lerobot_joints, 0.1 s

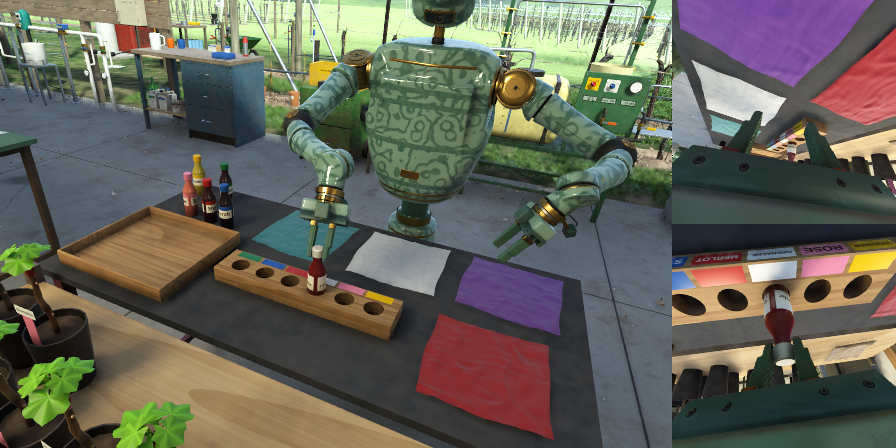R joints 67 16 -74 73 58 -75 69, 636 -66 147, 56 11 -82, -19 98 0, 26. L joints 18 66 -23 107 117 -80 -33, 413 315 160, 16 -55 -82, 96 28 0, 59. Torso joints 392. Base. Camera 1360 300 666, -80 -36 -48, -44 90 5
{"right_j1.pos": 66.9, "right_j2.pos": 16.4, "right_j3.pos": -73.7, "right_j4.pos": 72.9, "right_j5.pos": 58.5, "right_j6.pos": -75.3, "right_j7.pos": 69.0, "right_grip.pos": 24, "left_j1.pos": 18.1, "left_j2.pos": 66.5, "left_j3.pos": -22.6, "left_j4.pos": 106.7, "left_j5.pos": 116.8, "left_j6.pos": -80.2, "left_j7.pos": -32.7, "left_grip.pos": 54, "t1.pos": 391.6, "forward.pos": 0.0, "left.pos": 0.0, "turn_left.pos": 0.0}

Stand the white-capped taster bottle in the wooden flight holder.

{"right_j1.pos": 66.9, "right_j2.pos": 16.3, "right_j3.pos": -73.7, "right_j4.pos": 72.8, "right_j5.pos": 58.4, "right_j6.pos": -75.2, "right_j7.pos": 69.0, "right_grip.pos": 47, "left_j1.pos": 18.1, "left_j2.pos": 66.5, "left_j3.pos": -22.6, "left_j4.pos": 106.7, "left_j5.pos": 116.8, "left_j6.pos": -80.2, "left_j7.pos": -32.6, "left_grip.pos": 54, "t1.pos": 391.4, "forward.pos": 0.1, "left.pos": 0.0, "turn_left.pos": 0.0}
